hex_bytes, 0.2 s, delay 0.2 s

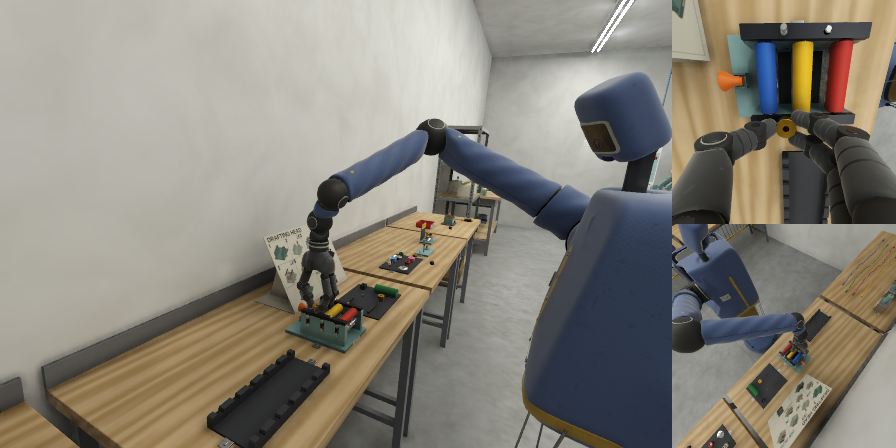R -36 474 986, 0 100 0, 84 0 -55, 15, tips 0 -20 175, 15 18 177, -15 17 177. Base. Camera 1455, 1 21 98, 100 -5 0

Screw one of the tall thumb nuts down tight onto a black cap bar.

80C8067FA8007E7CC8FFF800800800800800800800800800800800800
